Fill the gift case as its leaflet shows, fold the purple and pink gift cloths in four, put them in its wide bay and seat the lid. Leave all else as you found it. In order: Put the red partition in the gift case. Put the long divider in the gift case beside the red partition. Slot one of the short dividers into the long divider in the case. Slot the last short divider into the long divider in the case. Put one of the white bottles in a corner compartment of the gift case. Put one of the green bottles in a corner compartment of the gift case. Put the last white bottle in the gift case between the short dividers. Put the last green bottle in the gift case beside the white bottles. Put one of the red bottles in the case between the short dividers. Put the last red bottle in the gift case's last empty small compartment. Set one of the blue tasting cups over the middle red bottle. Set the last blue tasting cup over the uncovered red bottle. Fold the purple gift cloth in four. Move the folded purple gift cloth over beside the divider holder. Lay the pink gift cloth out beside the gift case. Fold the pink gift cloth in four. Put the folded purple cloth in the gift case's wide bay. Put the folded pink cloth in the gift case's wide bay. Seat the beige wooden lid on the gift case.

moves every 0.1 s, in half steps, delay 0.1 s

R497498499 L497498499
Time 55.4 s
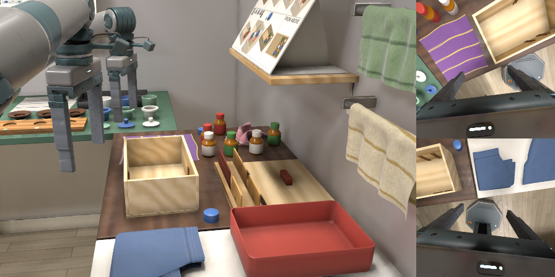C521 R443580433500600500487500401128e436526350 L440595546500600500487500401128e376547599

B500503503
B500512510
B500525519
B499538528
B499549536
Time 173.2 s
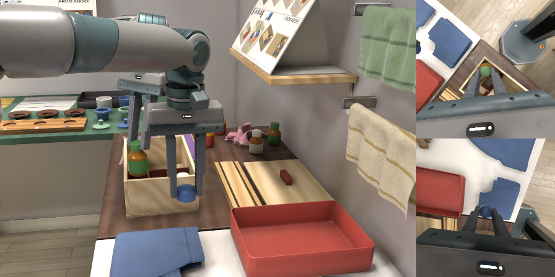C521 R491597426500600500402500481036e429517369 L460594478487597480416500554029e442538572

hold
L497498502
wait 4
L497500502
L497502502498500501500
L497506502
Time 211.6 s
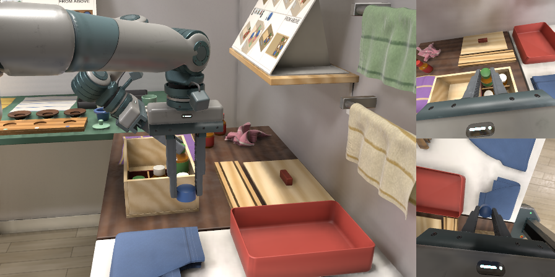C521 R491597426500600500402500481036e429516369 L484601496574566516521500402029e443539567

L497512502e501504497
L497512502
L497512502
L498514501
L498514501
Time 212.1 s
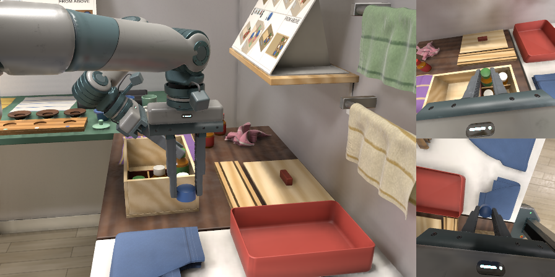C521 R491597426500600500402500481036e430516369 L484605496574566516521500402029e443540567

L497514499
L496512500
L496512500
L497512502
L498512501
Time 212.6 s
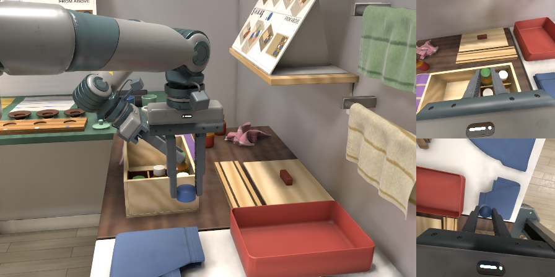C521 R491597426500600500402500481036e430516369 L484608496574566516521500402029e443542567

L498512501
L498512501
L497514502
L497514502
L497514502
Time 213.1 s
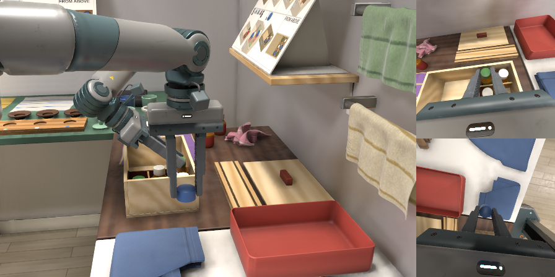C521 R491597426500600500402500481036e430516369 L484611496574566516521500402029e443545567

L498512501
L498512501
L498512501
L497512502e500506500
L497512502e501502497
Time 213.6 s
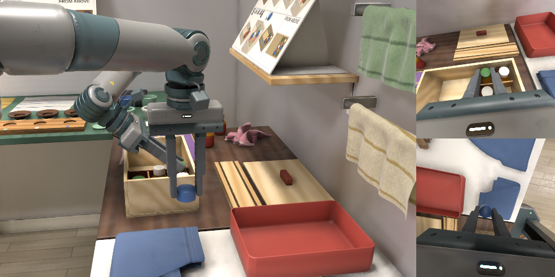C521 R491597426500600500402500481036e430516369 L484614496574566516521500402029e443547566

L497512502e501502497
Le500506500
L498498501
hold
hold
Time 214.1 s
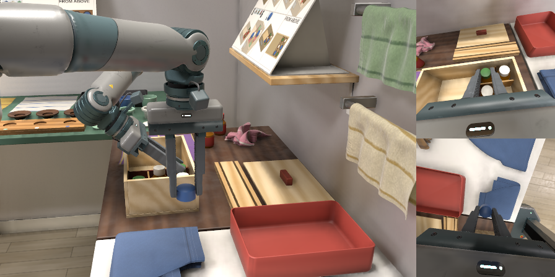C521 R491597427500600500402500481036e429516369 L484615496574565516521500402029e443547566

hold
hold
hold
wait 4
L498496501500500500510
L498492501500500500506
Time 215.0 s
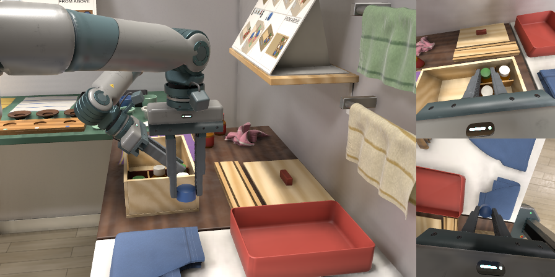C521 R491597426500600500402500481036e430516369 L484615496574566516521500402029e443547566

L496482500500500500497
L496468500
L494456502
L494446502
L493446500
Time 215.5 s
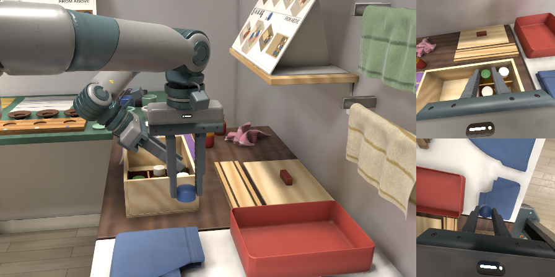C521 R491597426500600500402500481036e430516369 L484612496574566516520500402036e443545566

L493454500e499468503
L496466500
L497480502
L498488501
hold
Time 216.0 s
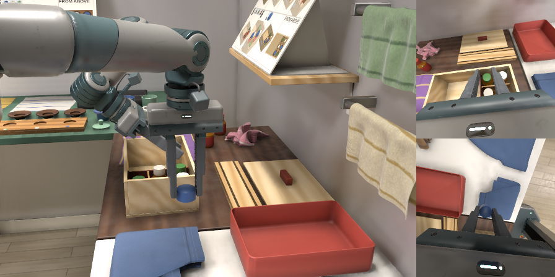C521 R491597426500600500402500481036e429517369 L483604495574566516520500402036e443540567

hold
L497498502
L498498508499502503500
L501500521500506504500
L502500541500510512500
L506500562502514518503
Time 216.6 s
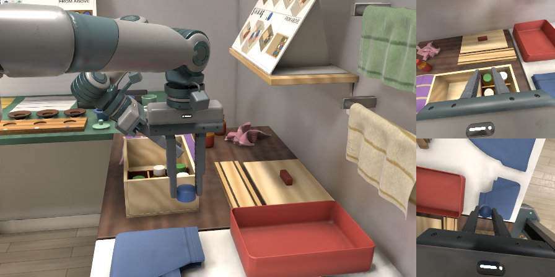C521 R491597426500600500402500481036e429517369 L483603496573566515520501402036e443539568

L508500585502518525500
L510502598504522528500e475478625
L511502607503524531500e466474633
L513502610504526533503
L511502611502526534500
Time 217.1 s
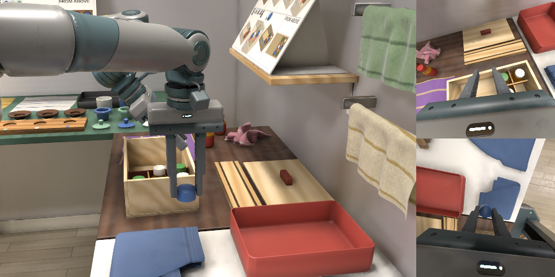C521 R491597427500600500402500481036e429517369 L485604512563577508507505400039e439536589

L511500611502526534500
L509500612502524534500
L509500612502524534500e453490591
L509500612502524534500e454488581
L509498612504526533504
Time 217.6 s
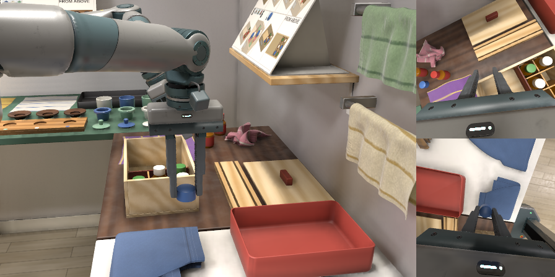C521 R491597427500600500402500481036e429517369 L488605534545590501488507401042e430533613

L509500615504526533500
L508500613504526533500
R498498501 L509498615504524533500
L508498613504524533500
L509502608503524531500
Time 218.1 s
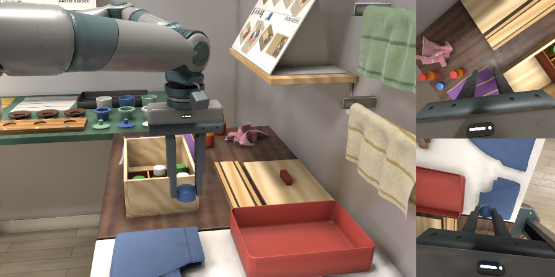C521 R491597427500600500402500481036e429517369 L491605556523597497470505405046e423532625

L512506599503522527503e499508503
L516512585504518521500
L519514571504512514500
L523520559504510510500
L524522549504508507500
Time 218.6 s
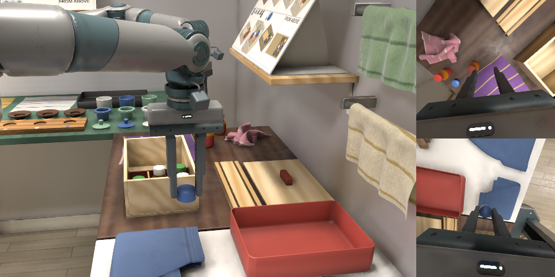C521 R491597427500600500402500481036e429517369 L494607575505600497456500410049e421534626

L523524544503506505500
L521522537504504502500
L515516528504502502500
L510510520503502501500
L505504511
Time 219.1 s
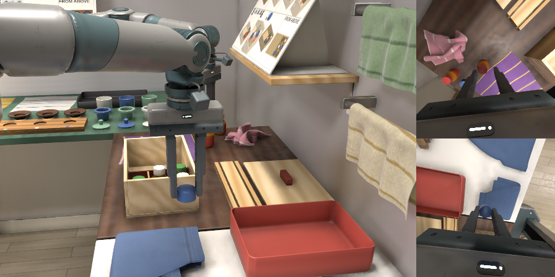C521 R491597427500600500402500481036e429517369 L499611583501600499453500412049e423537624

hold
hold
hold
L498502501
L498506501500500500496
L498516501
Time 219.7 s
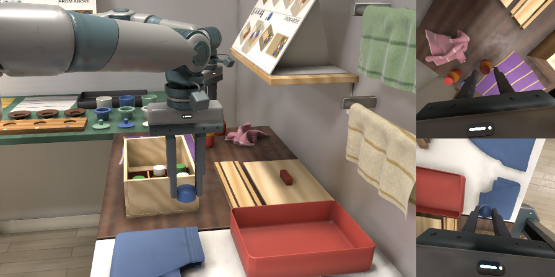C521 R491597426500600500402500481036e429517369 L500612584500600500452500412049e424537624

L498524504500500500495
L498530504
L498530504
L498522501
L498514501
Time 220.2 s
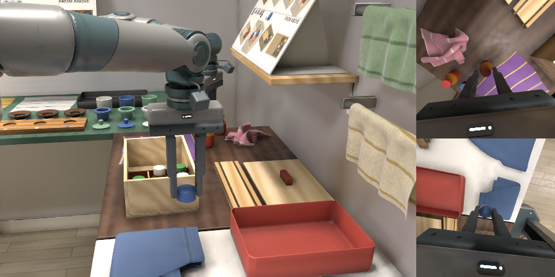C521 R491597426500600500402500481036e429517369 L500617585500600500452500412042e424540624

hold
hold
hold
L497500502498500501493
hold
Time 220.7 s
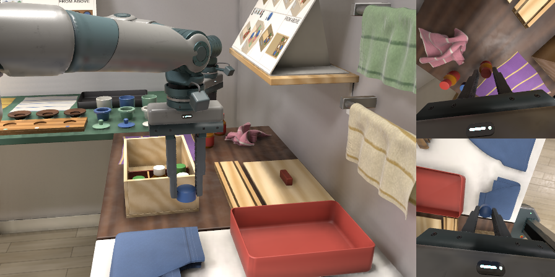C521 R491597426500600500402500481036e429517369 L500619585500600500452500412041e424541624

L498500501500500500495
L498498501
L498498501500500500493
hold
hold
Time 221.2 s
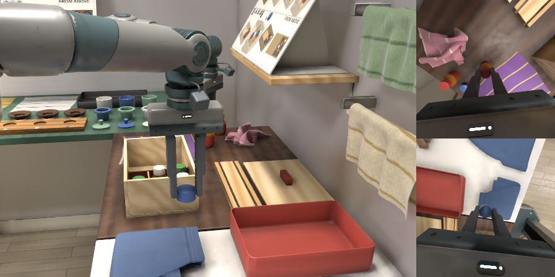C521 R491597426500600500402500481036e429517369 L500619585500600500452500412029e424542623

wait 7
L496494500
L496490500
L494480499e501488497
L492470495e501482497
L486458485500504500500e497476499
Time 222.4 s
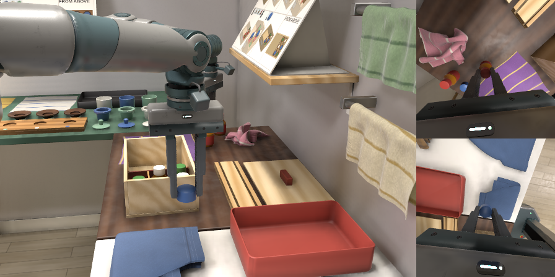C521 R491597427500600500402500481036e429517369 L500618585500600500452499412029e424541624

L478448476500506500500e499470498
L468440461500508500500
L459434450500510500500
L454430442500512500500
L449430438500512500500
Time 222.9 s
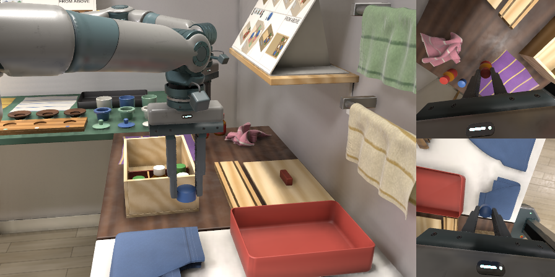C521 R491597426500600500402500481036e429517369 L495607578500600500448500415029e423535624

L450430435500512500500
L451434429500514500500
L455444424500516500500
L461456416500520500500e518472465
L468470404498522501500e527478452
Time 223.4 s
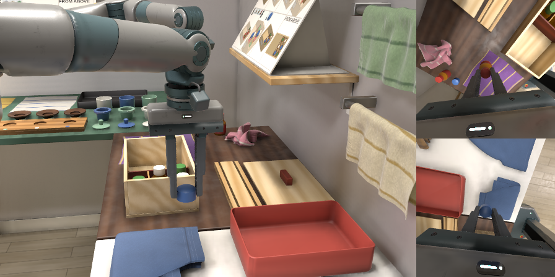C521 R491597426500600500402500481036e429517369 L485595564501600500440501420029e423527623

L473480394498526501500
L478490386498530501500
L480494382500532500500
L479498381500532500500
L481498380500530500500e539498416
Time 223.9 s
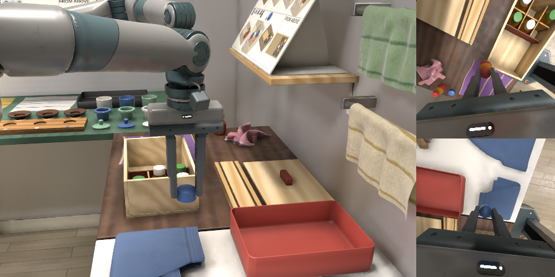C521 R491597426500600500402500481036e429517369 L481592543500600500426500433029e429524612

L482498381500530500500e537498413
L482498381499532498500e535498409
L480498382499532498500e532502409
L479498381499532498500e531504403
L482496381498532501500e527504400
